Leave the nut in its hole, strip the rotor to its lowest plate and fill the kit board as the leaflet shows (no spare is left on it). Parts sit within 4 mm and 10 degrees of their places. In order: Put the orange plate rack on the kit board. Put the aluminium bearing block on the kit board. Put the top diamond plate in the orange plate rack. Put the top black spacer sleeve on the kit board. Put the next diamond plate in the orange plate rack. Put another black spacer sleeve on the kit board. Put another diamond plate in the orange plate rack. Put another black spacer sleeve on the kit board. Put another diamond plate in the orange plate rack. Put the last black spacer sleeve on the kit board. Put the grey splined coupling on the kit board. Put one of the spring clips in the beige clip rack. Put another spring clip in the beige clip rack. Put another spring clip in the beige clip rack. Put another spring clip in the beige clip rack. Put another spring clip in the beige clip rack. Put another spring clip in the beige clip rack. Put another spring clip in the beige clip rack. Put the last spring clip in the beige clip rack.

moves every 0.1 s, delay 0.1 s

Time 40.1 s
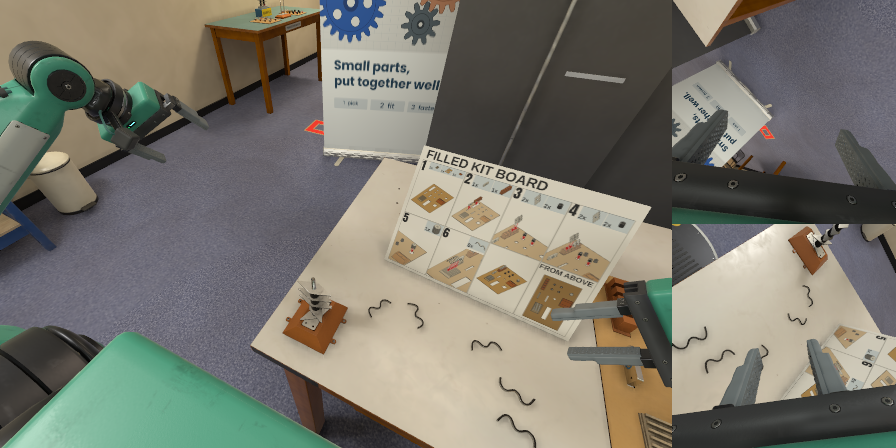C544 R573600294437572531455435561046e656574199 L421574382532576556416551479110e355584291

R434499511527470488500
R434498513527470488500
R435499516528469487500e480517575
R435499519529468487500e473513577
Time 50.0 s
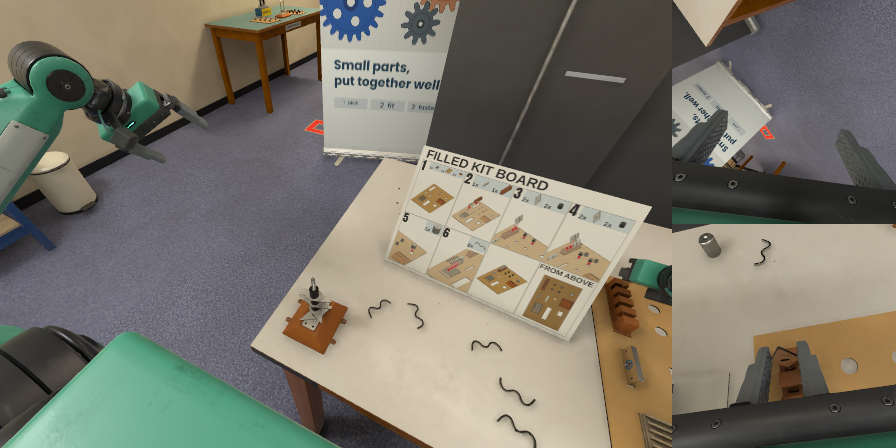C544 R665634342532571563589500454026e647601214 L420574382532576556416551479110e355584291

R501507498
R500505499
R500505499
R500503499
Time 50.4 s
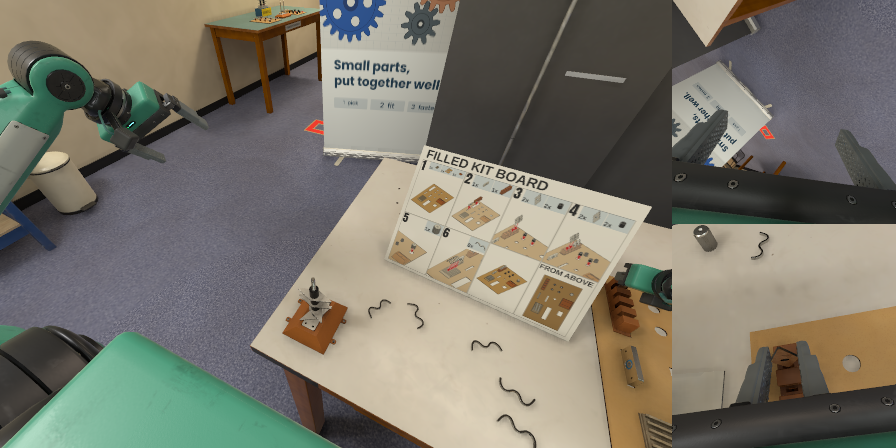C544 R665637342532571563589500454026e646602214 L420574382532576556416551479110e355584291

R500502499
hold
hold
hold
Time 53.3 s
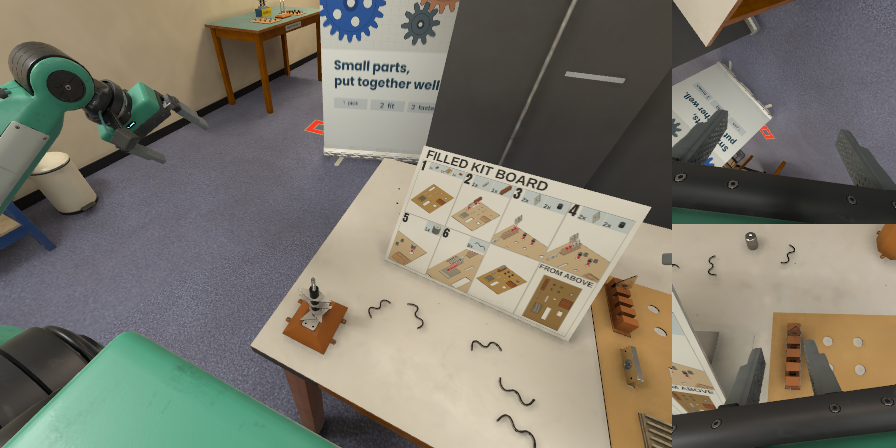C544 R647600324521579557597489479039e654583206 L420575382532576556416551479110e355584291

R433499482489478498500
R432502484489478499500
R432501486490477499500
R432501488491477500500
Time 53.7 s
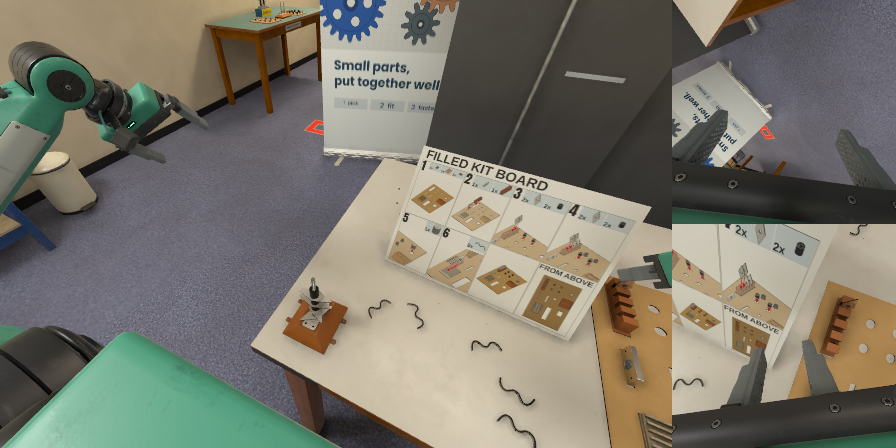C544 R619600317506587549598486512037e654583212 L420575382532576556416551479110e355584291

R431501490492476500500
R432500492493476500500
R432500493493476501500
R432500495494477502500
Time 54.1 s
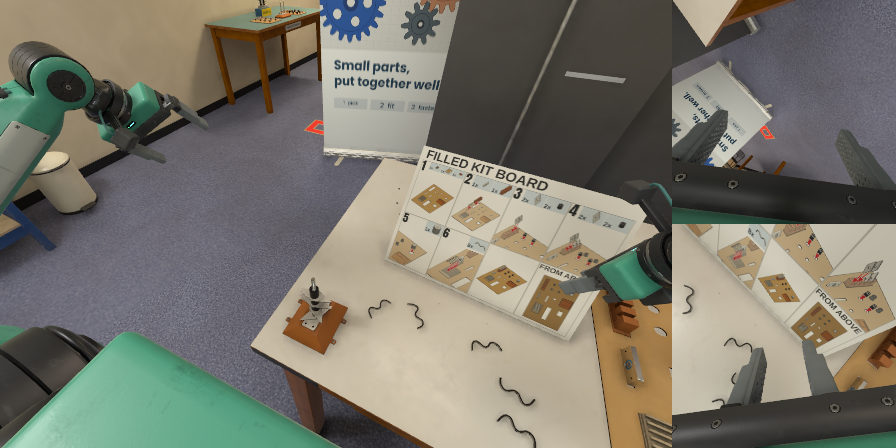C544 R591600314492592538588489546037e650586227 L420575382532576556416551479110e355584291

R432500496495477502500
R432500498496476503500
R432500500496476503500
R433499502497476504500
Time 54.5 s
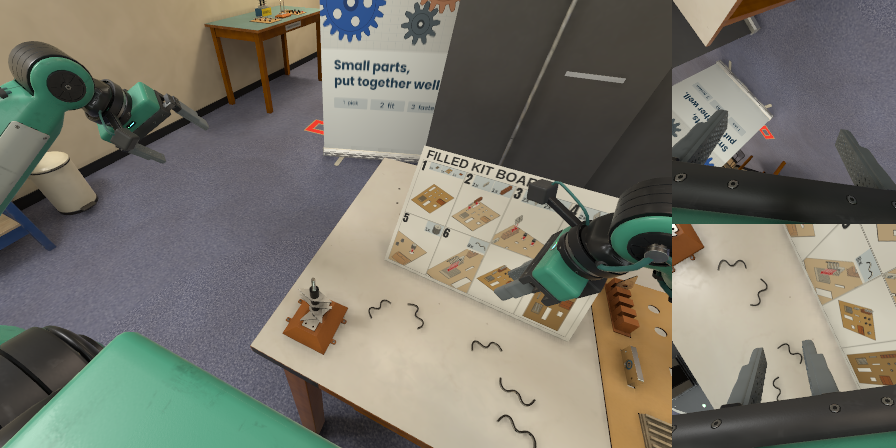C544 R562601314477594527568495574037e641589248 L420575382532576556416551479110e355584291

R433499503498476505500
R433499505499477506500
R433498507500477506500
R433498509500477507500
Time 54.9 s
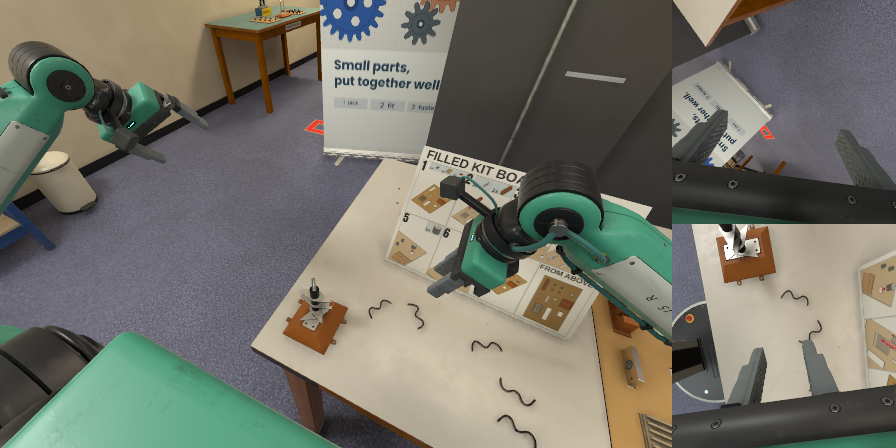C544 R533600316464592514538501592037e625592267 L421575382532576556416551479110e355584290

R433498510501477507500
R436498512502478508500
R440498512502480508500
R451501511502484507500
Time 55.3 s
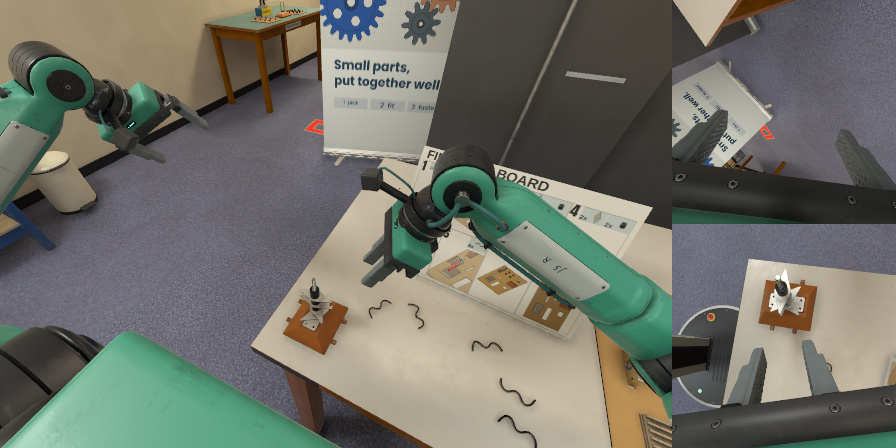C544 R506600321452588501507502600037e606593282 L421575382532576556416551479110e355584290

R464506509502488506500
R479516505502493504500
R490524502502497502500
R497523500501499501500e496516494
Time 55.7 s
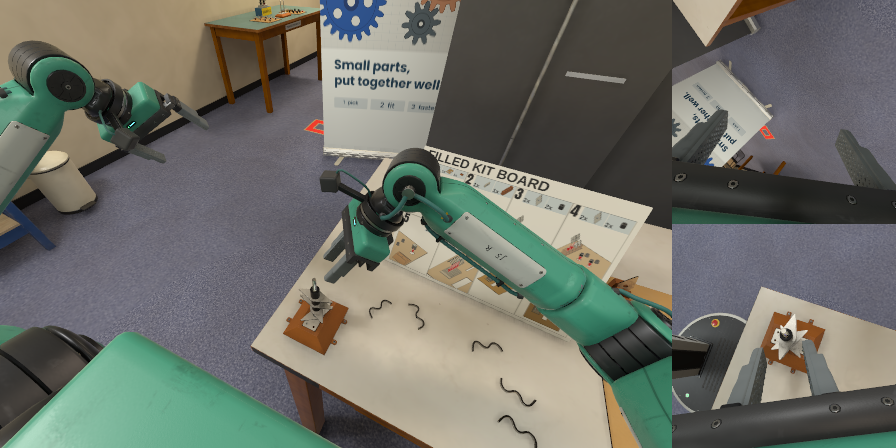C544 R495606324448585497494500600037e598597284 L421575381532576556416551479110e355584290

R500516500
R501508499
hold
hold
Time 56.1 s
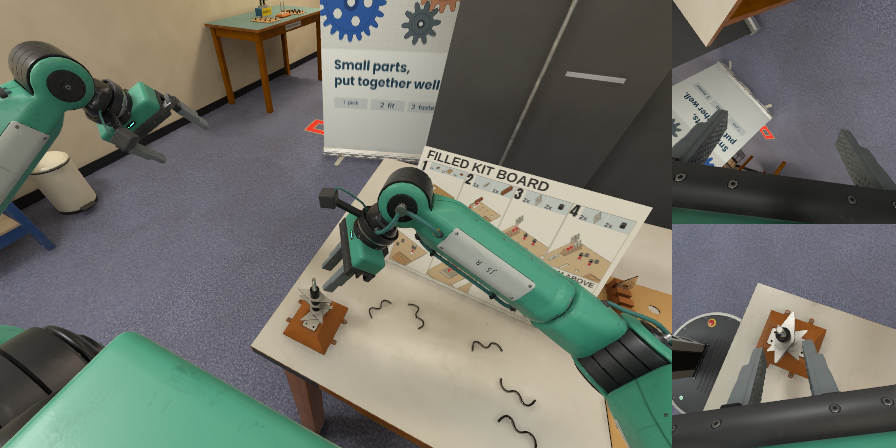C544 R495611325447585497494500600037e598601283 L421575382532576556416551479110e355584290

hold
hold
hold
R501499498
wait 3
R498503499
R496507498
R492513498
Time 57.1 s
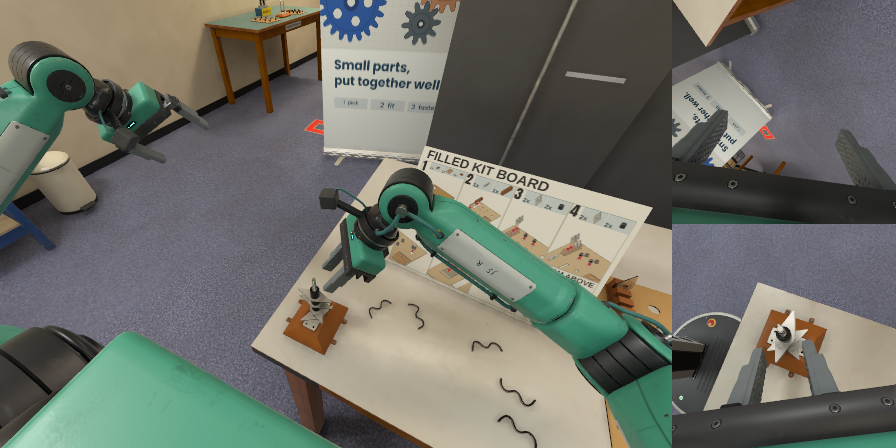C544 R494612324447585497494500600037e597601283 L421575382532576556416551479110e355584290

R490517498
R489517498
R490516498
R492512498
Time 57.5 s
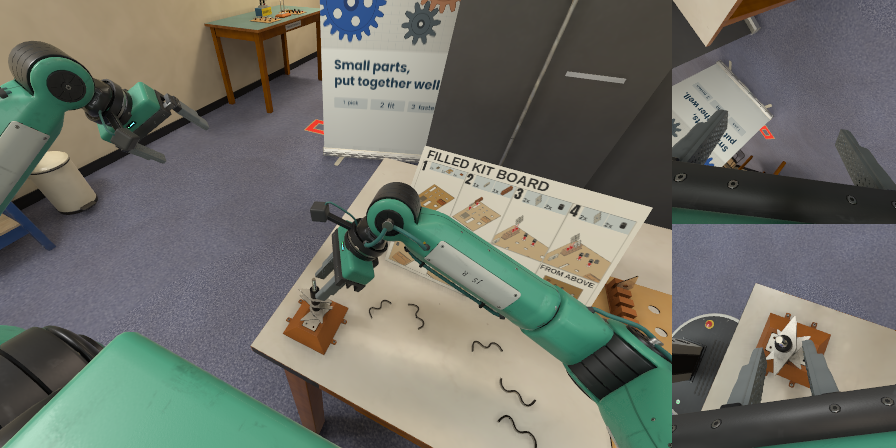C544 R490619324447585497494500600037e595605282 L421575382532576556416551479110e355584290

R495508499
hold
hold
R501499498500500500463
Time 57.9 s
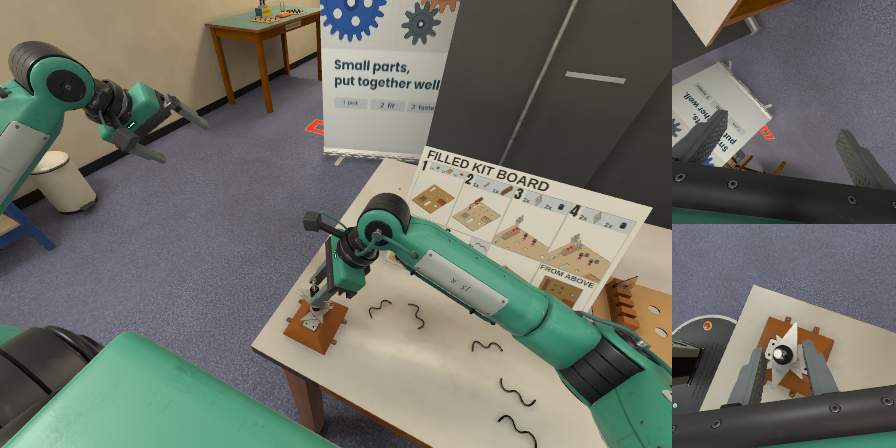C544 R488622324447585497494500600037e594606282 L421575382532576556416551479110e355584290

hold
hold
R500499499
hold
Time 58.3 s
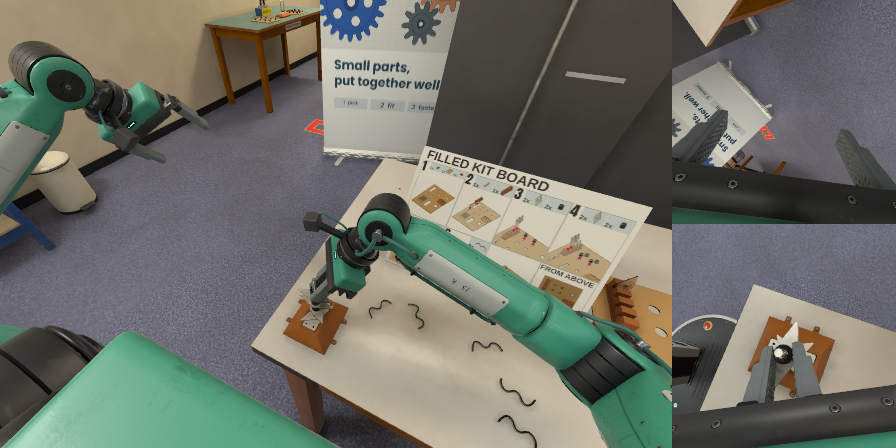C544 R488623324447585497494500600018e594606282 L421575382532576556416551479110e355584290

hold
hold
R501495499
R501489499
R500480498
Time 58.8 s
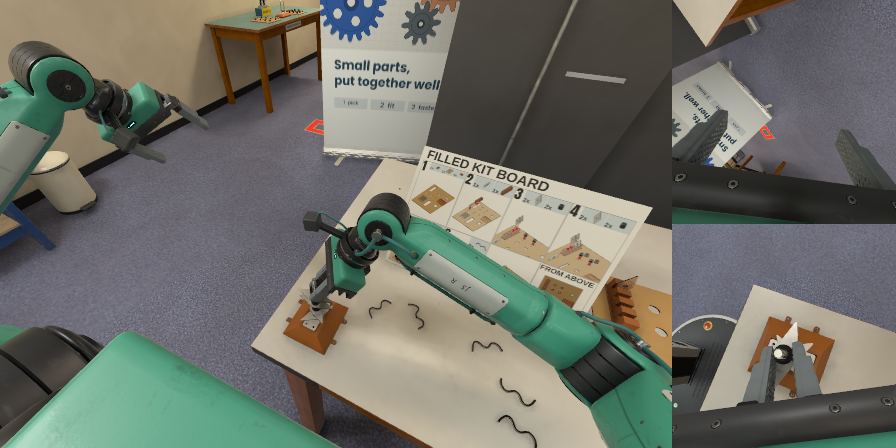C544 R488621324447585497494500600018e594605282 L421575382532576556416551479110e355584290

R500472498
R500467499
R502468499e497487508
R508475496500501500500
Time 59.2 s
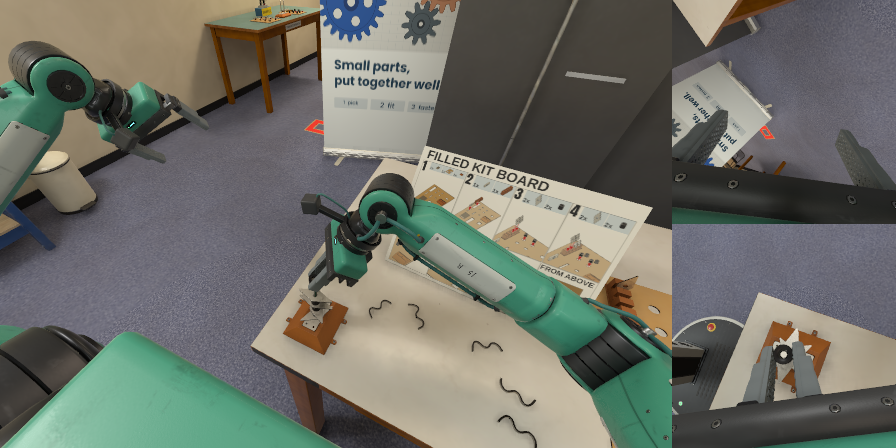C544 R488610324447585497494500600018e593599286 L421575382532576556416551479110e355584290

R518483494500503499500
R532491491500505499500
R544497488500506499500
R556500486499508499500
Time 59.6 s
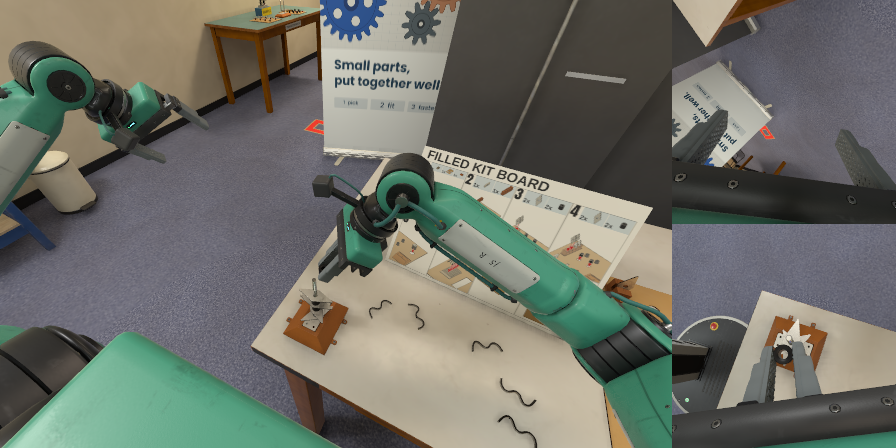C544 R498604321448585500499500600018e603598281 L421575381532576556416551479110e355584290

R564500486499510498500
R567500486499510498500e548503461
R568500487499510498500
R568500489499510498500
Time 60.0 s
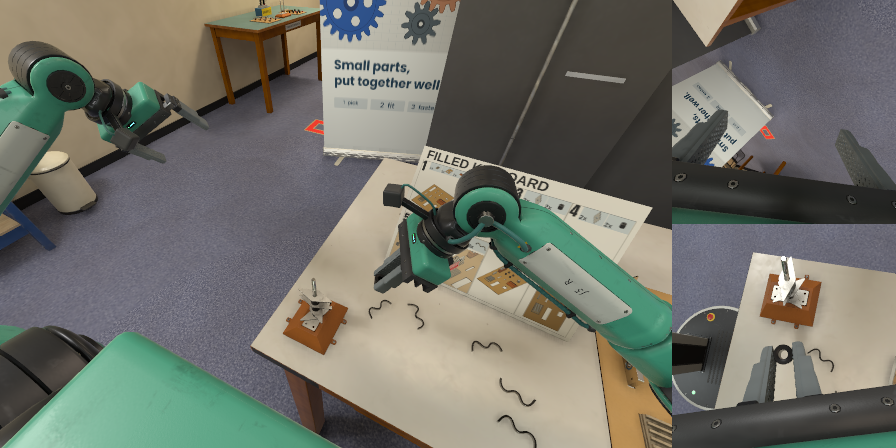C544 R524604316450586506513501599018e623599265 L421575382532576556416551479110e355584290

R568500491500511498500
R567500493500511498500
R567500494500510499500
R568499496500510499500
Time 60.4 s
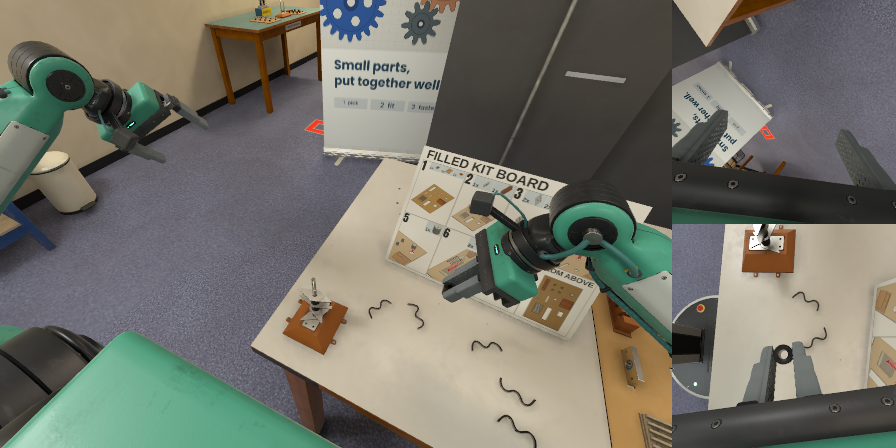C544 R553604313454588514529500596018e640596244 L421574382532576556416551479110e355584291

R568500497500511499500
R567500499500511499500
R567499501500511499500
R567499502500511500500
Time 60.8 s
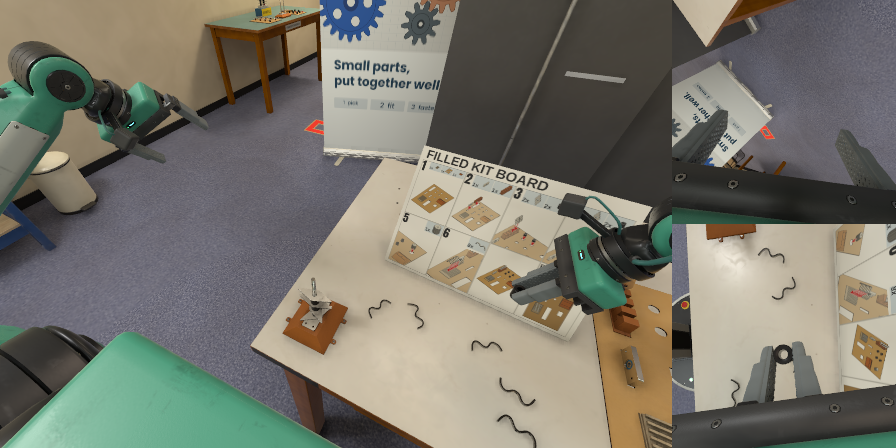C544 R581604313457588521543500590018e649592225 L420574382532576556416551479110e355584291

R568500503500511500500
R568500505501510500500
R568500507501510500500
R568499508501511500500
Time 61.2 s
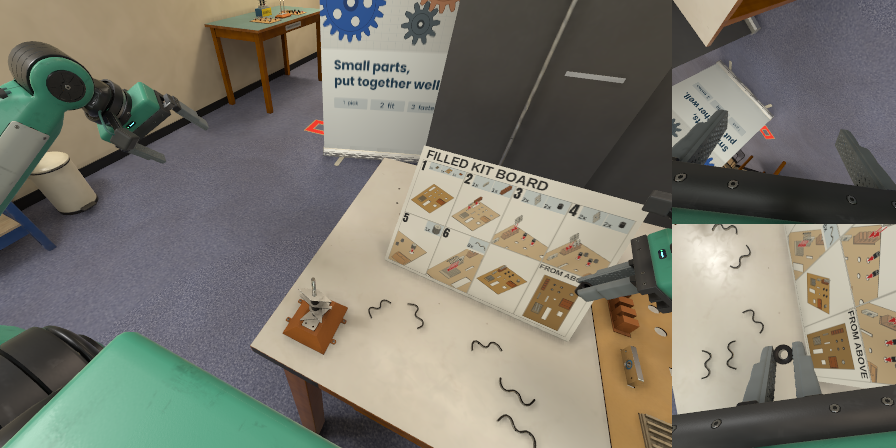C544 R610604315460587527556500583018e652587214 L420574382532576556416551479110e355584291

R567500510501511500500
R567502512501511500500
R567507513501511500500
R567516515501511500500
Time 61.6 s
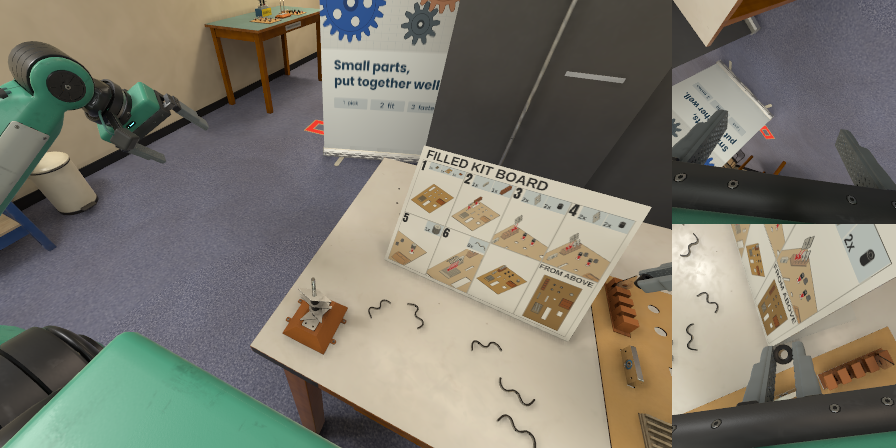C544 R638605319464587534569500573018e653585212 L420574382532576556416551479110e355584291

R566526517502511500500
R564537518502511501500
R561546518501510501500
R549550516501508500500
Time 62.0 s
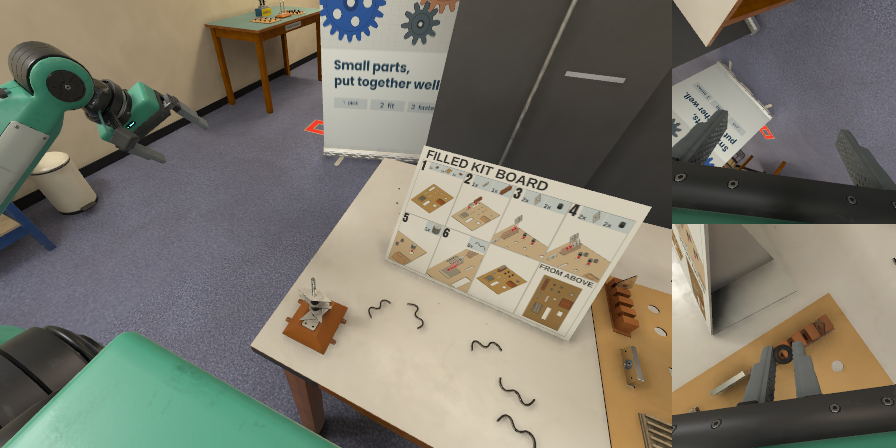C544 R666617326468585541579501561018e651588219 L420574382532576556416551479110e355584291

R537550513501506499500
R522543508501504499500
R510535505
R502524502
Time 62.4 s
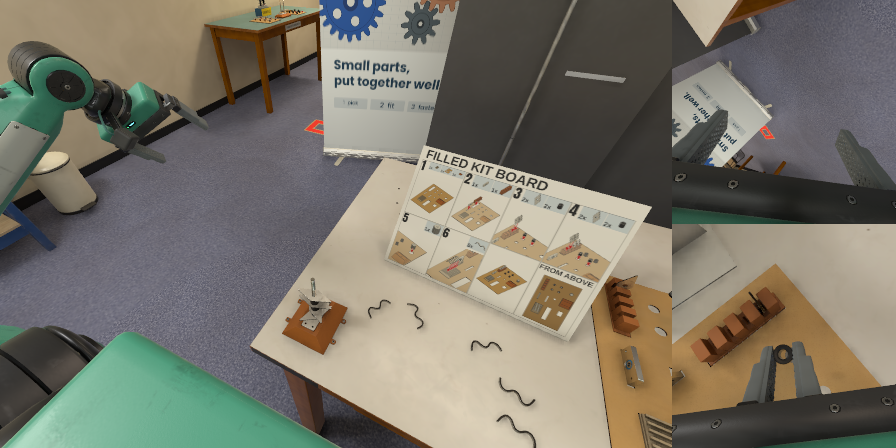C544 R680637330471585544583500555018e648593226 L420574382532576556416551479110e354584290

R499515500500501500500
hold
R499501500
R499499500
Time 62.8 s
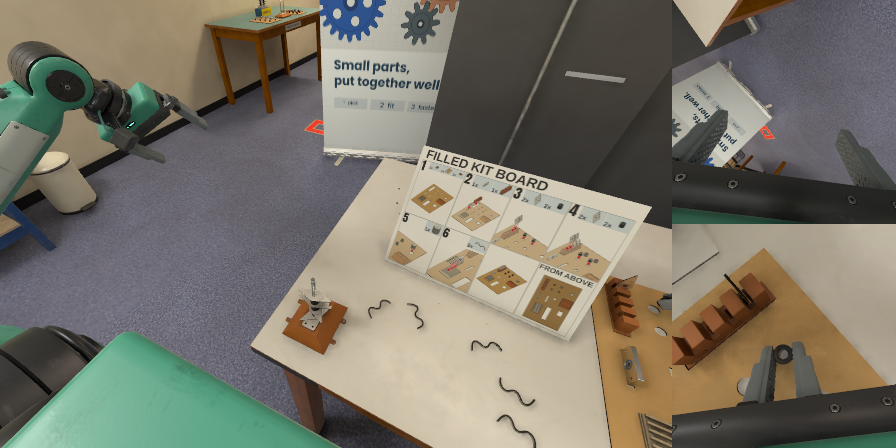C544 R680642330471585544584500554018e647594227 L420574382532576556416551479110e354584291

hold
hold
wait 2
R499499500
hold
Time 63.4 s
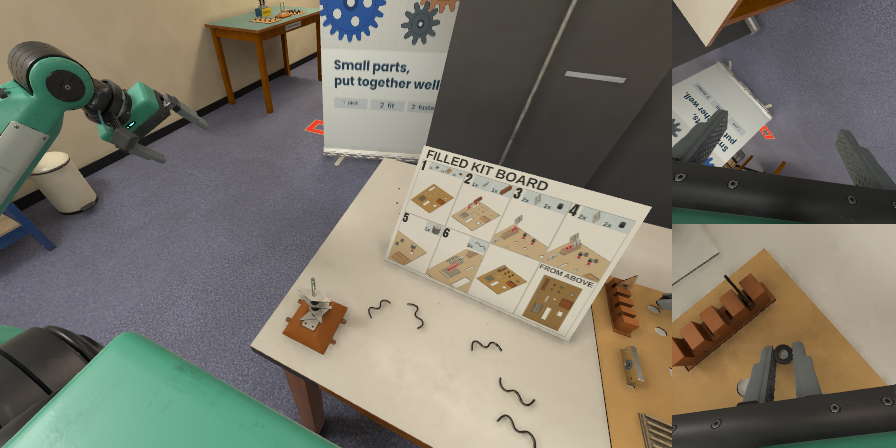C544 R680643331471585544584500555018e647594227 L420574382532576556416551479110e354584291

hold
hold
R499501499500500499500
R499503498499500499500
R499505498497500498500
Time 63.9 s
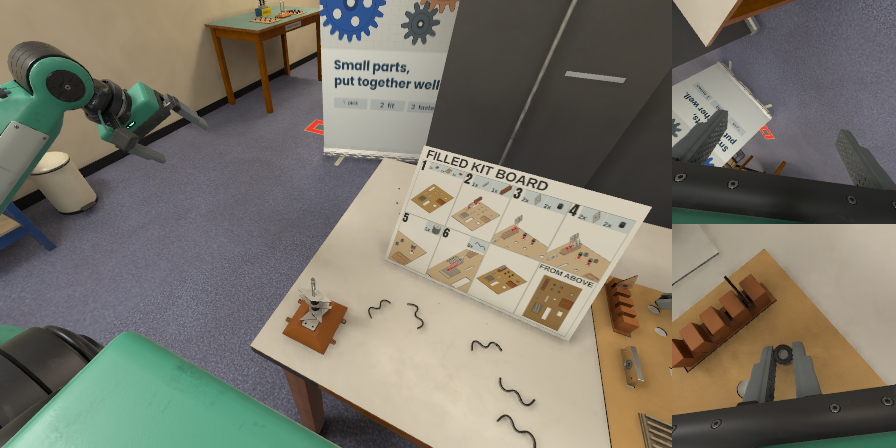C544 R680643331472585544584500555018e647595227 L420574382532576556416551479110e354584291

R499506499497500498500
R499505499498500498500
R500504499499500499500
R500503499
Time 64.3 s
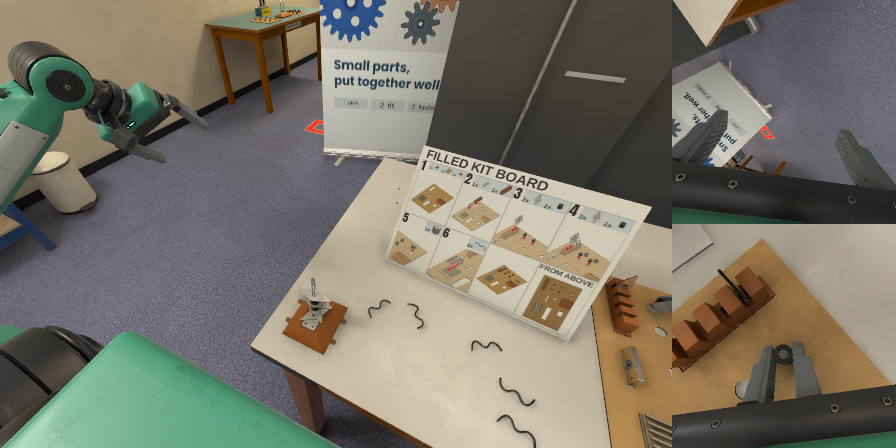C544 R680646331474588541584500554018e647595228 L420574382532576556416551479110e354584291

R499504499
R500505499
R500505499
R500503499
